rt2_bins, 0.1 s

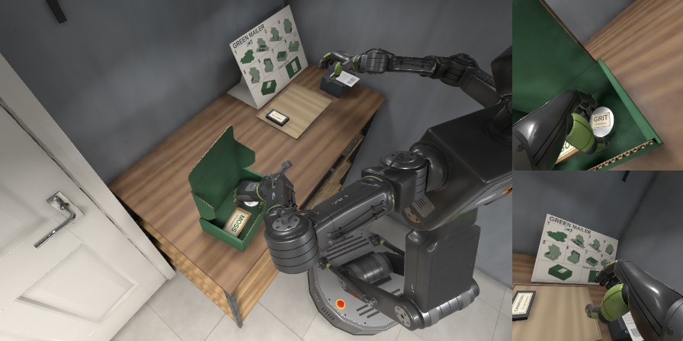R 615 56 1071, 36 28 -89, 93 -1 37, 45, tips 15 17 124, 21 76 125, 4 77 125, -12 77 122, -27 79 109. L 294 502 878, -1 1 -100, -77 -64 0, 50, tips 15 -13 124, 21 -80 125, 4 -76 125, -12 -72 122, -28 -74 109. Base. Camera -174 673 1770, 53 -22 -82, -38 -93 0

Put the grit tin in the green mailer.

0 128 128 128 128 128 128 135 128 128 128 128 128 128 128 128 128 128 128 128 128 128 128 128 128 128 128 128 128 117 128 131 128 128 125 128 128 126 128 128 126 128 128 126 128 128 128 128
